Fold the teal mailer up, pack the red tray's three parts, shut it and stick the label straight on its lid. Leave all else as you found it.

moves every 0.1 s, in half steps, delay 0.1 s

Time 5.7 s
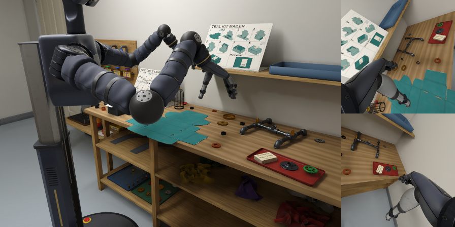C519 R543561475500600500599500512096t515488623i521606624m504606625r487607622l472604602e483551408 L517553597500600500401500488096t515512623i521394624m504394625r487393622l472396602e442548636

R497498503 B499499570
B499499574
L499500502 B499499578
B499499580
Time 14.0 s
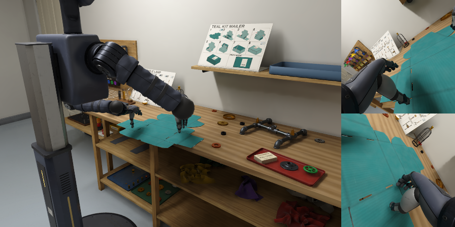C519 R512642583504600494498506600053t515514624i521580626m504583626r488582622l472583609e512577483 L448633600516589542466546418094t515508624i521398626m504399625r488398622l472399604e356602594

R477502521506462498500i500501500m500497500e506490521 L494502427536494486500e514528432
R479504520507462496500e504490522 L490504426536496486500e502528416
R479502520507464496500 L489506424536496486500e498524411
R478504519505464496500 L490508426537498485500e502518416
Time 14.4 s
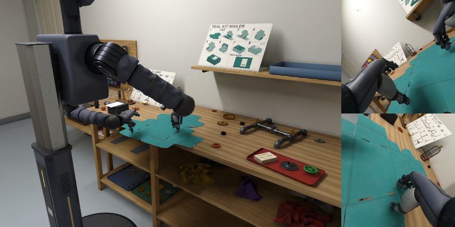C519 R508642588507600500471502596052t515514624i521580626m504581626r488581622l473583609e513575488 L447633586523573565475569431094t515508624i521398626m504399625r488398622l472399604e359608579

R480508518505466496500 L492522434537502485500e501512421
R484516517505470496500 L497538445534506487500e503508429
R489530511501482498500 L508550469528510488500e517504456
R495542504500492500500 L519548493525514491500
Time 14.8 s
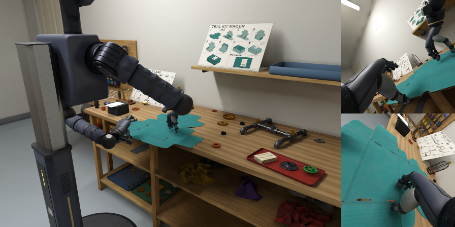C519 R504645591509599505450500586052t515513624i521580626m504580626r488581622l473583609e512576493 L446638573531551580482586452094t515508624i521398626m504399625r488398622l472399604e359611562

R498540501500498500500 L532520524513512496500
R501538496 L540486545500506500500
R503540495t500501500i500503500 L536454548487502506500
R504540493i500505501 L531430543478502510500
